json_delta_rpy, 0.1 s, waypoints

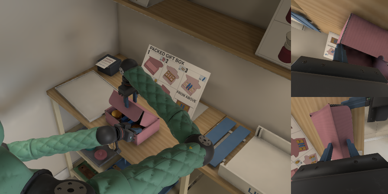R 839 -79 186, 1 -1 -100, -91 41 -1, 45. L 759 -152 94, 78 -44 -45, 41 90 -17, 0. Base. Camera -239 -563 1225, 71 27 -65, 36 -93 0

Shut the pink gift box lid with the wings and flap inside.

{"right": {"position": {"x": 1.2, "y": -0.5, "z": -1.1}, "rotation": {"roll": -0.4, "pitch": -0.9, "yaw": 0.0}, "grip": 0.40}, "left": {"position": {"x": 1.9, "y": 0.7, "z": -12.0}, "rotation": {"roll": 0.5, "pitch": 0.8, "yaw": 0.0}}, "base": {"forward": 0.0, "left": 0.1, "turn_left": 0.0}}
